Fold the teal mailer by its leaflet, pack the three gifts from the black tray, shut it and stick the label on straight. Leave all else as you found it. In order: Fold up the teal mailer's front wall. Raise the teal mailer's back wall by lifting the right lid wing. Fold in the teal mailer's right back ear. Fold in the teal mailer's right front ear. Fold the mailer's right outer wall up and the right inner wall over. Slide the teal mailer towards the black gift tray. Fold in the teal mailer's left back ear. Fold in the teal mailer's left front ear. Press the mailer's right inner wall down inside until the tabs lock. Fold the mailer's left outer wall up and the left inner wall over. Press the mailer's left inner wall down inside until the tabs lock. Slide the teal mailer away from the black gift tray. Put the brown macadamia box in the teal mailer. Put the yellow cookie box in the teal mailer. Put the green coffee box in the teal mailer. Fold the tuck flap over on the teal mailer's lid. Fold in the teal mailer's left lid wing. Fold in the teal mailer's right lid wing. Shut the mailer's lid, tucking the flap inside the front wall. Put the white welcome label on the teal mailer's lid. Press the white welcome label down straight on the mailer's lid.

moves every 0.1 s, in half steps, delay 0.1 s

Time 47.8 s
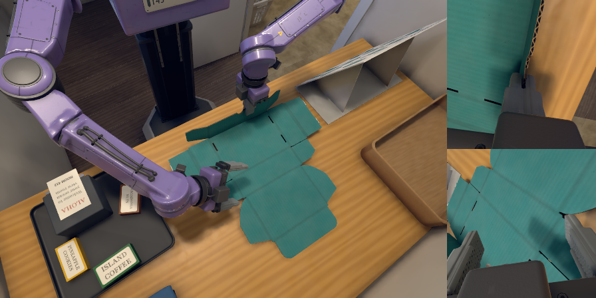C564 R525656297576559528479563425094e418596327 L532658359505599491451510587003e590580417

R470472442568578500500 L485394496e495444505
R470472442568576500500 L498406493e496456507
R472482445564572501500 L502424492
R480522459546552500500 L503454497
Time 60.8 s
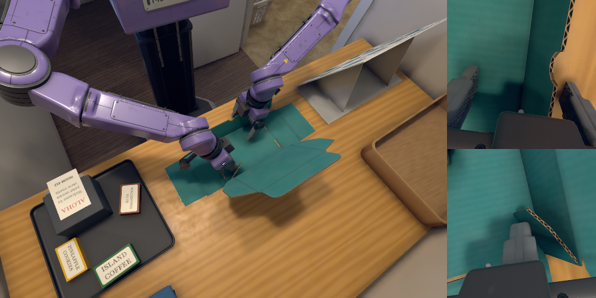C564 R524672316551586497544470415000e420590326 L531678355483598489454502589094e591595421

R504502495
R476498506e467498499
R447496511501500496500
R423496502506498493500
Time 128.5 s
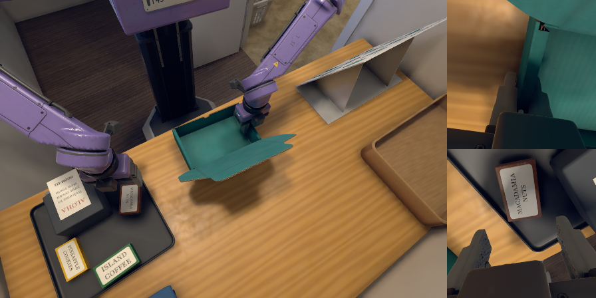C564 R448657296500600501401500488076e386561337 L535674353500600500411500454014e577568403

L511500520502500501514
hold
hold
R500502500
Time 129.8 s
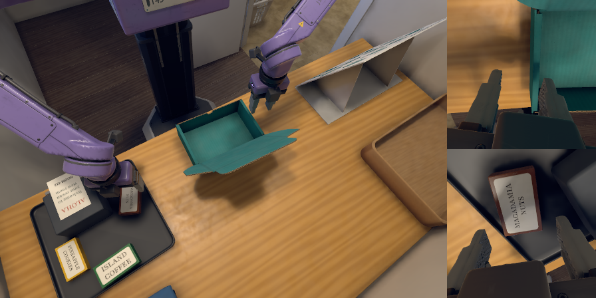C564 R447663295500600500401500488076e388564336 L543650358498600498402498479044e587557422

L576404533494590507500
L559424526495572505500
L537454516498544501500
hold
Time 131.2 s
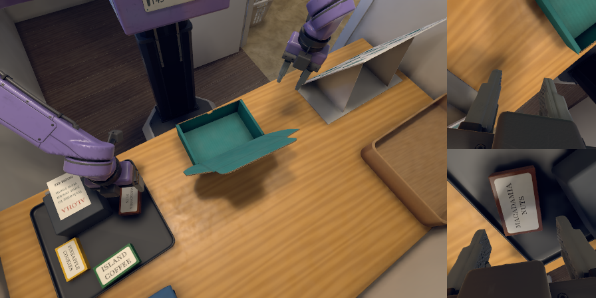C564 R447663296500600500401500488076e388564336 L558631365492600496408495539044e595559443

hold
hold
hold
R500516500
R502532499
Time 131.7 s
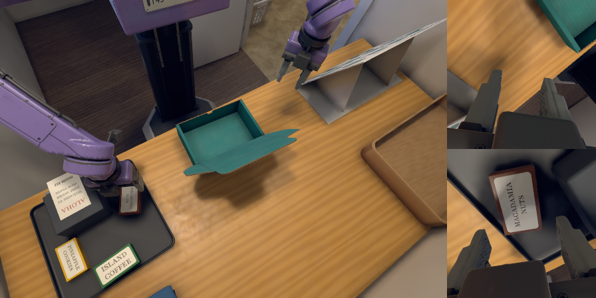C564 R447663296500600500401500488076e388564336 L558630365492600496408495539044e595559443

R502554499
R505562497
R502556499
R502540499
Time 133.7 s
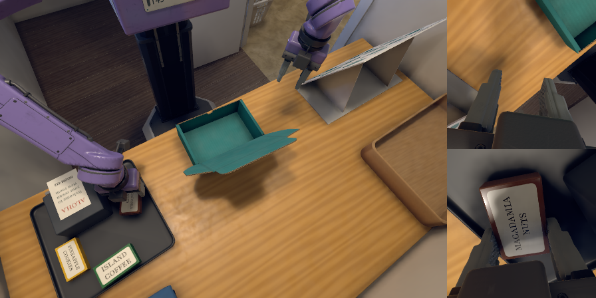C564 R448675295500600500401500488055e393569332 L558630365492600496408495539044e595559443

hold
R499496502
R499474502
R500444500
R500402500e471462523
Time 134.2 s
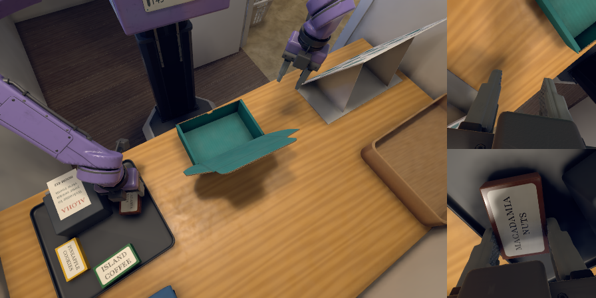C564 R448673295500600500401500488054e392568333 L558630365492600496408495539044e595559443

R503370503e462454531
R511358522500496500500e461450537
R523366544500494500500e470450535
R540406581499488502500e484456527
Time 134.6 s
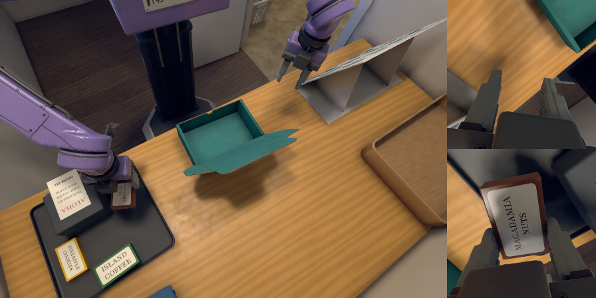C564 R449654297501600499401501487054e387561337 L558630365492600496408494539044e595559443

R559448611499484502500e505462514
R572482631501478502500e529466502 Le502506501
R584496635502478501500e552466491
R598502628502476501500e577464484
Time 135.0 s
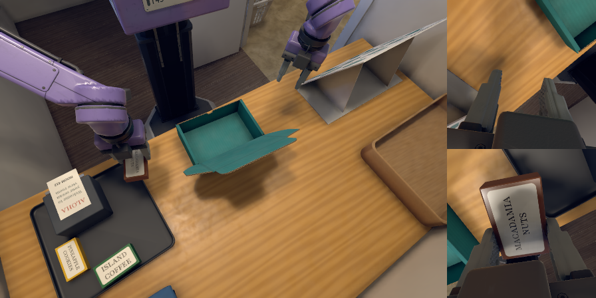C564 R458645314500600499402500478054e386555340 L558630365492600496408495539044e595559443

R611502617500474500500e603464478
R628504599500474500500e627472474
R640506580502472499500e643482477
R647518554502474499500e649502478
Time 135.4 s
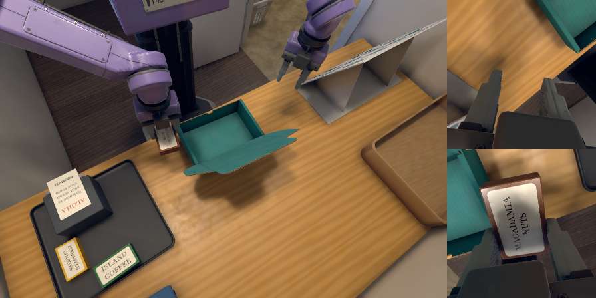C564 R476645332499600499406499465054e401549337 L558630365492600496408495539044e596560443

R639532536502476499500e642522481
R607548510e610538482
R568556494
R531546486
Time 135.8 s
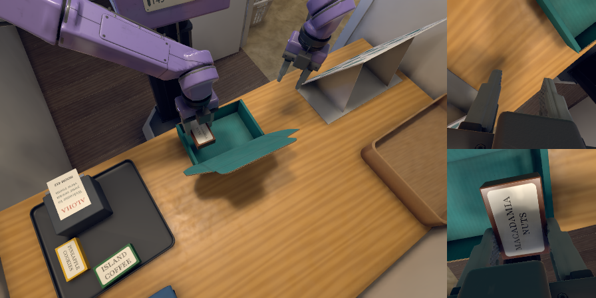C564 R496650337499600500411499454054e424550334 L558630365492600496408495539044e596559443

hold
R504510495
hold
hold
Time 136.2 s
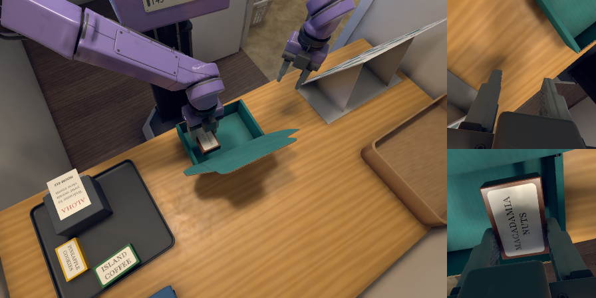C564 R499655335500600500411500454054e428554333 L558630365492600496408495539044e596560443

hold
R500518500
R500538500
R501570498e522540487
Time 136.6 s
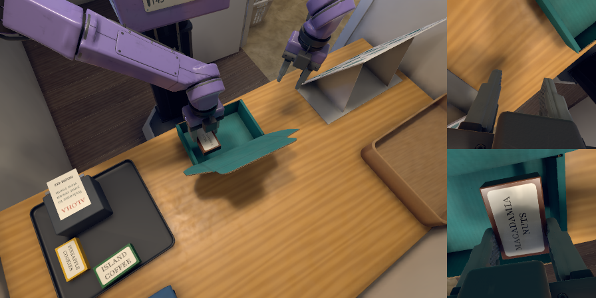C564 R499656335500600500411500454054e429555333 L558630365492600496408495539044e596560443

R503588497e529552485
R503590497e528554487
R502578499e525546490 L500500500
R501554498
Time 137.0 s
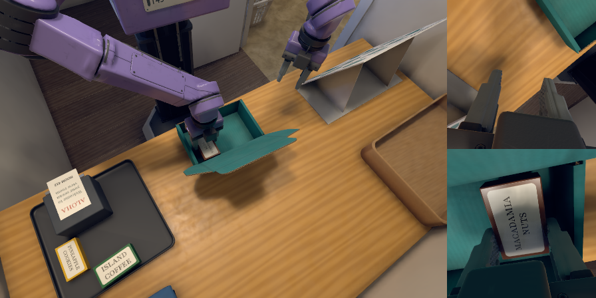C564 R499669335499600500411499454054e433562331 L558630365492600496408495539044e596559443

R500534500
R499518502
R499508502500500500507
hold
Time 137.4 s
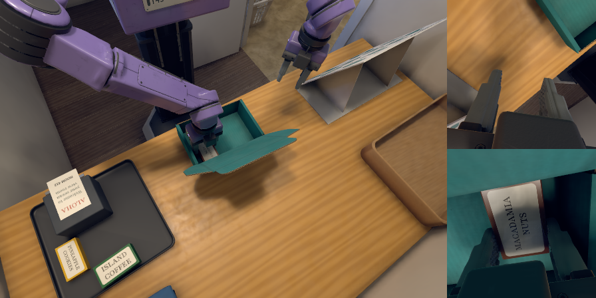C564 R499675335500600500411500454054e435566330 L558630365492600496408495539044e596559443

R500502500500500500500
hold
R500496500
R498472499
R498440499
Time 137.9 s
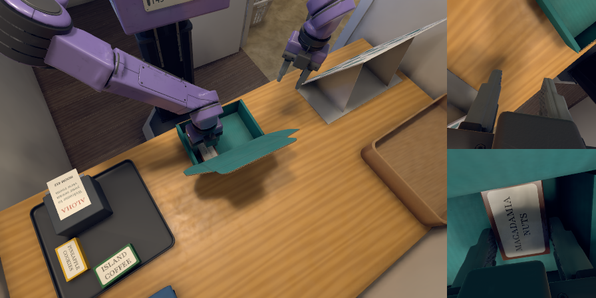C564 R500675335500600500411500454061e436566330 L558630365492600496408495539044e596559443

R498394499e461438512
R492364498e446426516
R457366484500498500500e411432515
R413392468e380448515
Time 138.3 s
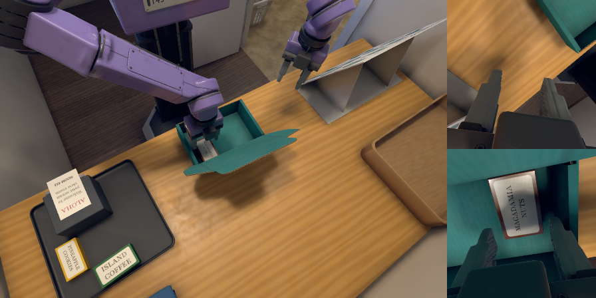C564 R499662334500600500411500454061e431558332 L558630365492600496408494539044e596559443

R372432453500496500500e351474513
R348462442502496501512e335494519
R337480437502494501500e331516527
R335488435e332532537
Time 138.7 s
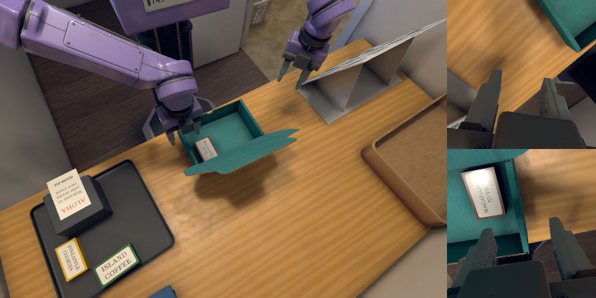C564 R483648328501600499412500452072e409552334 L558630365492600496408494539044e596560443

R339490427499494502500e344546547
R345494414e364556550
R358496397499496502500e395556544
R371500380501496502500e427550532
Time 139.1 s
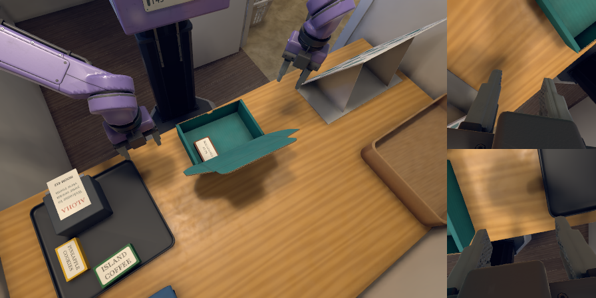C564 R457645316501600499414501450073e383558341 L558630365492600496408494539044e596560443

R386504363501496502500e465536513
R397506352499496504500e495522496
R405506346499496504500e520512481
R410504343499496502500e538510469
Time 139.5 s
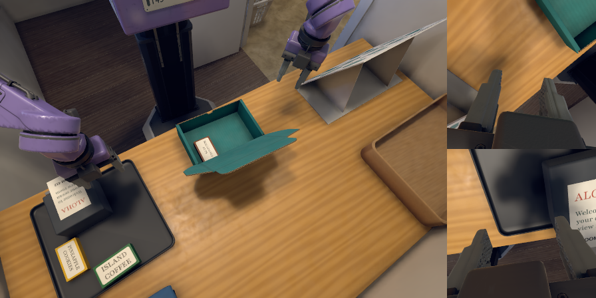C564 R438646296501600500415501448073e374565344 L558630365492600496408495539044e596560443

R412504343499496502500e552512460
R414510344498496501500
R424538361498496501500
R438570386
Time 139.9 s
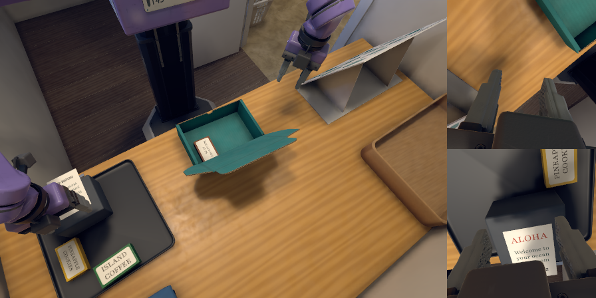C564 R423646271500600501416501446073e381567338 L558630365492600496408495539044e596560443

R460592427
R479592461
R493566486
hold
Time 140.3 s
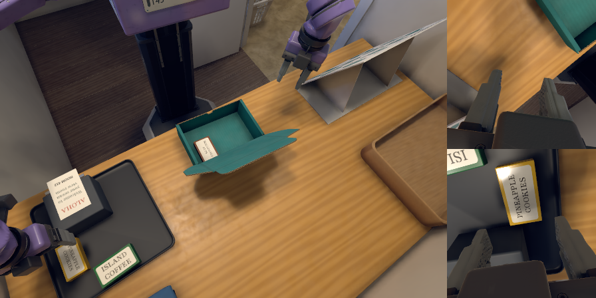C564 R416658256500600501417501445073e392575331 L558630365492600496408495539044e596560443

R498512499
hold
hold
hold
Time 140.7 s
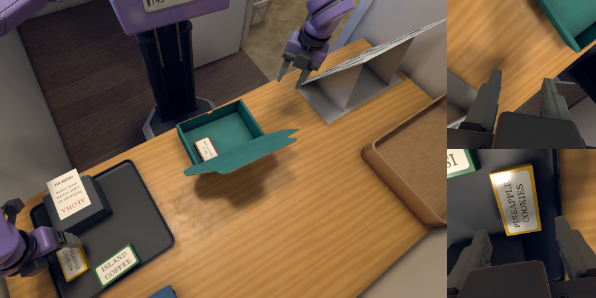C564 R415663256500600500417500445073e394577331 L558630365492600496408495539044e596560443

R502516501
R504532501
R506552502
R506562500
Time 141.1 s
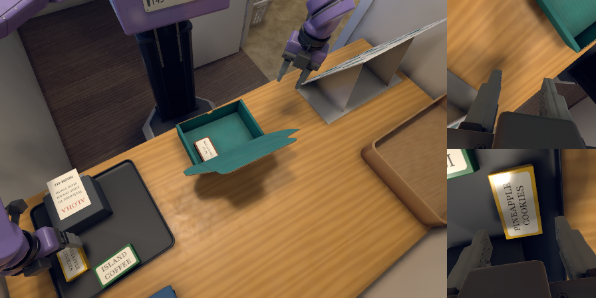C564 R416666256500600500417500445073e394578330 L558630365492600496408495539044e596560443

R504556499
R502540501
R502520501
R499508502498498499497
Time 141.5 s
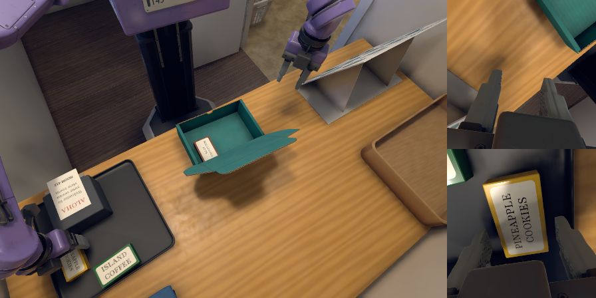C564 R416674256500600500417500445073e397583329 L558630365492600496408495539044e596560443

R500502500
R500500500500500500497
hold
R500500500500500500497
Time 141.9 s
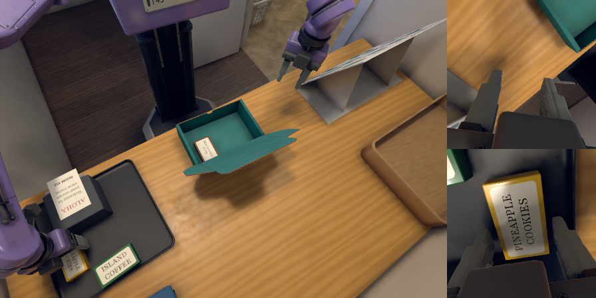C564 R416675256500600500417500445068e397583329 L558630365492600496408495539044e596560443

hold
R499500502500500500497
hold
R500500500500500500497
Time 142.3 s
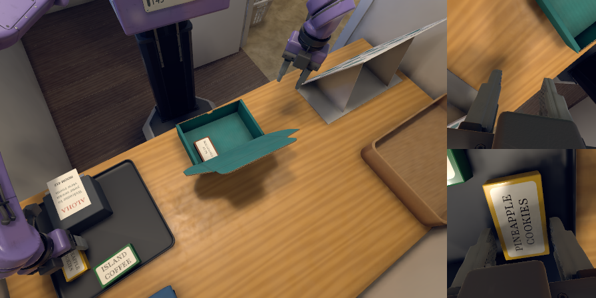C564 R416675256500600500417500445062e397583329 L558630365492600496408495539044e596560443

hold
R500500500500500500497
hold
R500498500500500500497
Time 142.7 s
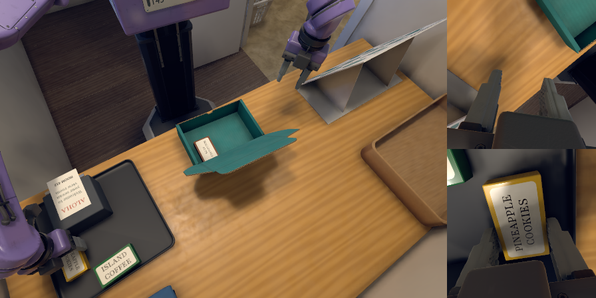C564 R416675256500600500417500445056e397583329 L558630365492600496408495539044e596560443

hold
R500500500500500500497
hold
R500498500
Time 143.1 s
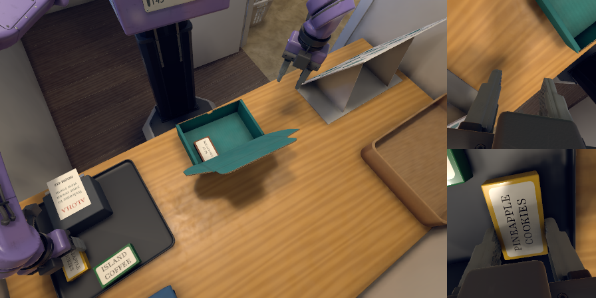C564 R416675256500600500417500445051e397583329 L558630365492600496408495539044e596560443

R500490500500500500497
R496476499e486492505
R491454495
R486432492
R488398492
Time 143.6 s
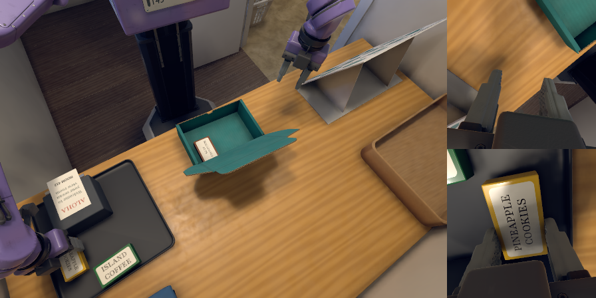C564 R416672255500600500417500445050e396582329 L558630365492600496408494539044e596560443

R496372501
R514368526
R534384559e440436538
R557424594502502501500e432450546
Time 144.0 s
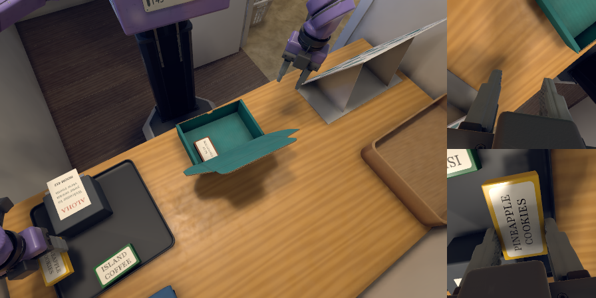C564 R415654255500600499417500445050e391573332 L558630365492600496408494539044e596559443

R573460619e431466548
R582488634502504501500e441478542
R586498641
R587502644
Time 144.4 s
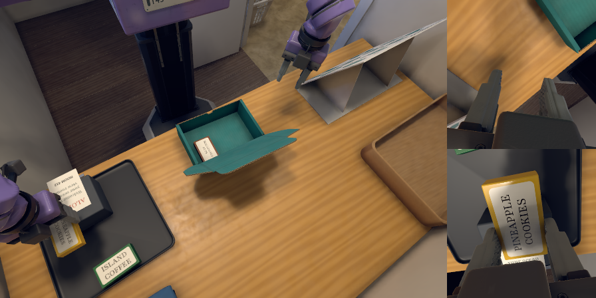C564 R425644272500600499416500446050e380566339 L558630365492600496408494539044e596559443

R589500644501502498500
R587502644501504498500e488486515
R587502644e502480507
R590502641502504501500e518476496
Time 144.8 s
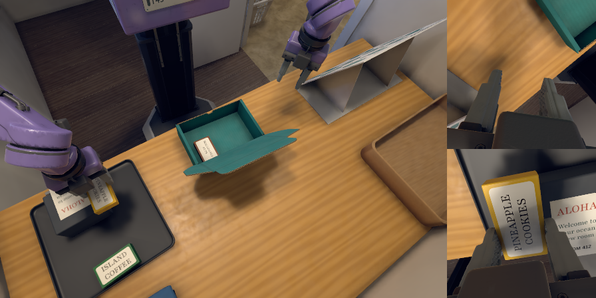C564 R439644294500600499415499447050e375563344 L558630365492600496408494539044e596559443

R595502638e539466486
R604502630502504501500e565456474
R614502620e589448468
R626502609502504499500e618448464
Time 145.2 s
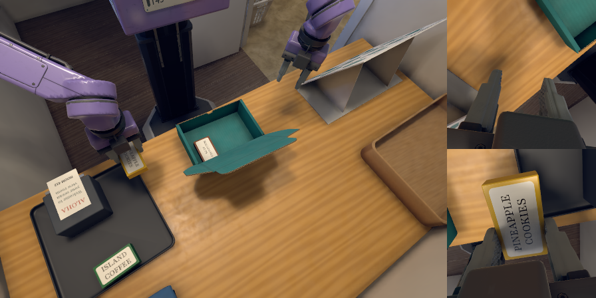C564 R454644316499600499414499448050e380558342 L558630365492600496408495539044e596560443

R637502597e638454465
R645502585502504499500e653462471
R649504578e659472481
R652504574e660486490
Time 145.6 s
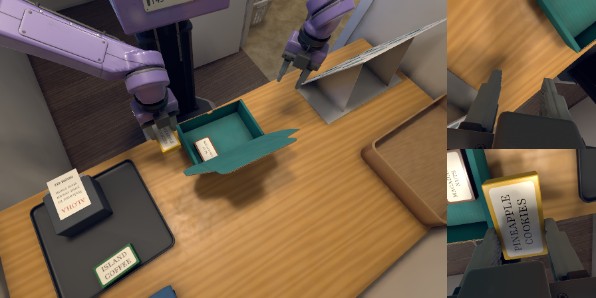C564 R475645332499600499413499450050e401550336 L558630365492600496408495539044e596559443

R654502573501502496500e659494502
R654502573501504498500e654500513
R655504571e651510522
R651516562501504498500e644526527
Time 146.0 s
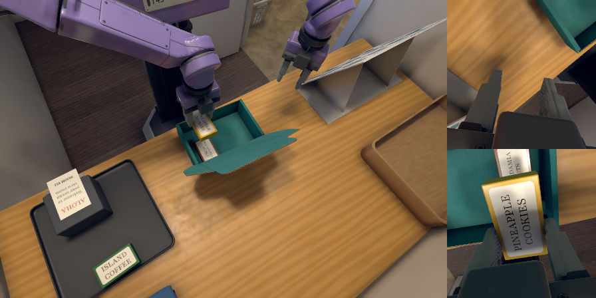C564 R499645343499600499412499452050e427548336 L558630365492600496408495539044e596559443

R640532548e631542527
R606550523
R566558499
R530546489
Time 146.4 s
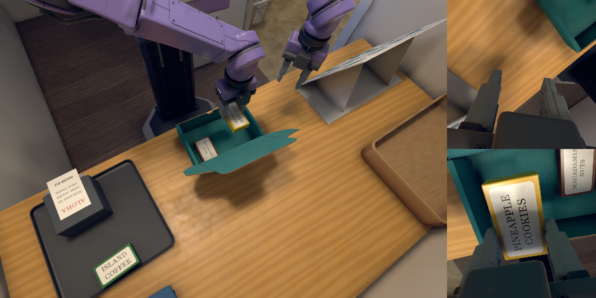C564 R521649351499600499412498453050e449553340 L558630365492600496408495539044e596559443

R511528491
hold
R502502501501500498500
hold
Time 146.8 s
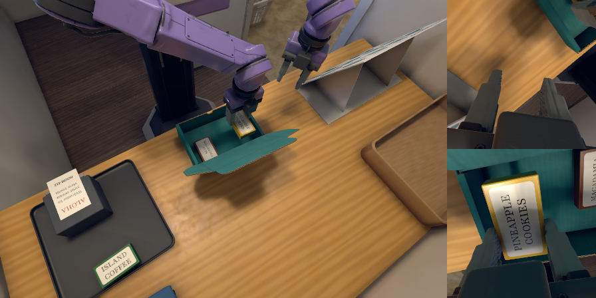C564 R525655349499600499412499453050e453557340 L558630365492600496408495539044e596559443

hold
R501518498
R501538498
R501570498e518542495
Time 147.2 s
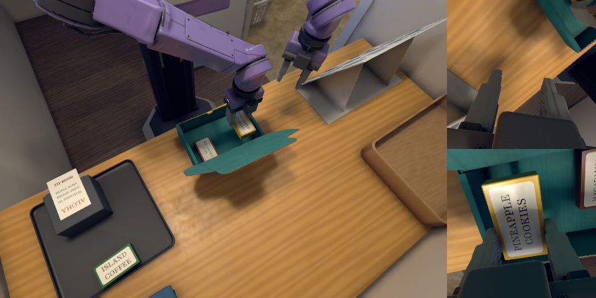C564 R525655349500600500412500453050e453558340 L558630365492600496408495539044e596559443

R502590499e522556494
R501592496e521560493
R501578496
R501554498
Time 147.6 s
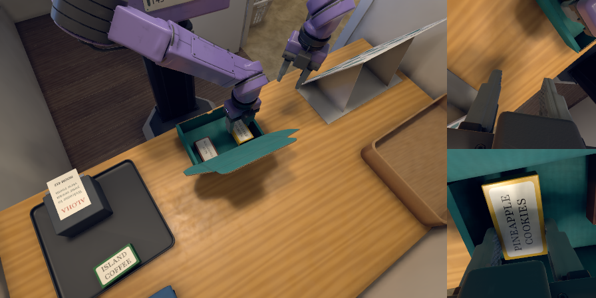C564 R525668349500600500412500453050e457566339 L558630365492600496408495539044e596559443

R500534500
R499518502
R500508500500500500509
hold
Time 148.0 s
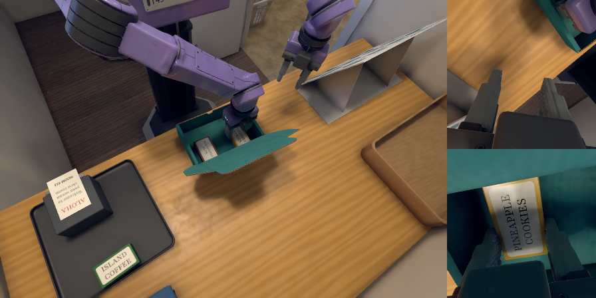C564 R526675349500600500412500453051e459570339 L558630365492600496408495539044e596559443

R500498500
R500472500
R500440500
R498396499e471436500
